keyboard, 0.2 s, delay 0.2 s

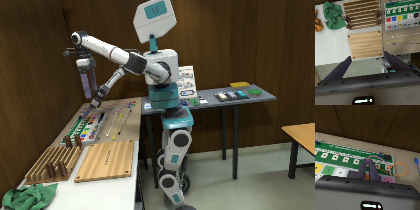R -621 614 1605, -70 71 -8, -11 0 99, 11. L -361 292 1099, 0 100 0, -5 0 100, 128. Base. Camera 1481, -4 34 94, 99 10 0

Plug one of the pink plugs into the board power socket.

R> a9 f1 s2 x5
